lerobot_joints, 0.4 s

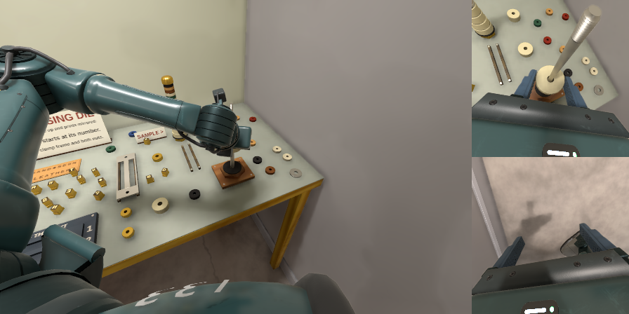R joints 2 20 -129 19 12 3 -120, -31 -373 320, -19 -5 -98, -81 58 13, 110. L joints 103 47 -109 126 -134 81 99, 497 194 949, 69 15 -71, 22 -98 0, 54. Torso joints 340. Base. Head 21 42. Camera 107 30 1275, 69 27 -67, 36 -93 0
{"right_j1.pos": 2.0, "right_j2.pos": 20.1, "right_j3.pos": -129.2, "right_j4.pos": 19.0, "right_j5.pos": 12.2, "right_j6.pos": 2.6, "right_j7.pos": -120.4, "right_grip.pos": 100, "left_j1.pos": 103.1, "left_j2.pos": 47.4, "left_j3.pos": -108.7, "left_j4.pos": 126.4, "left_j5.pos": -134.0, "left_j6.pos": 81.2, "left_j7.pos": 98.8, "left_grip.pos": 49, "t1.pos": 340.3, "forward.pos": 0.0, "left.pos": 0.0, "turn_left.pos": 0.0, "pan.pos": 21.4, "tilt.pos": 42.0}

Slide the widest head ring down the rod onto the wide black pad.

{"right_j1.pos": 2.3, "right_j2.pos": 20.6, "right_j3.pos": -128.5, "right_j4.pos": 20.3, "right_j5.pos": 11.6, "right_j6.pos": 2.0, "right_j7.pos": -120.6, "right_grip.pos": 100, "left_j1.pos": 94.0, "left_j2.pos": 45.6, "left_j3.pos": -113.5, "left_j4.pos": 123.9, "left_j5.pos": -145.8, "left_j6.pos": 78.1, "left_j7.pos": 104.6, "left_grip.pos": 41, "t1.pos": 339.7, "forward.pos": -0.2, "left.pos": -0.1, "turn_left.pos": 0.0, "pan.pos": 21.3, "tilt.pos": 41.9}
